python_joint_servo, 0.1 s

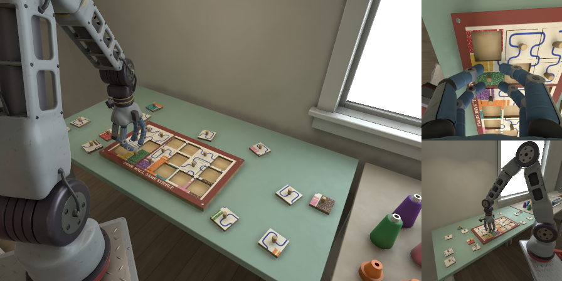R joints 30 15 130 0 36 27, 648 -201 61, -1 0 -100, 54 -84 -1, 24, tips 18 -20 146, 18 20 146, -18 19 147, -18 -20 147. Torso joints 334. Base. Camera -123 -160 604, 74 -32 -59, -39 -92 1
arm.servo_j([0.530, 0.258, 2.261, -0.001, 0.631, 0.475])
arm.gripper.move(0.024)
arm.move_thumb(0.018, -0.020, 0.146)
arm.move_index(0.018, 0.020, 0.146)
arm.move_middle(-0.018, 0.019, 0.147)
arm.move_ring(-0.018, -0.020, 0.147)
torso.move(0.334)
base.move(0.000, 0.000, 0.000)

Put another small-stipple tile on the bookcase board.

arm.servo_j([0.435, 0.317, 2.167, 0.001, 0.666, 0.592])
arm.move_index(0.018, 0.021, 0.147)
arm.move_middle(-0.018, 0.019, 0.146)
arm.move_ring(-0.018, -0.019, 0.147)
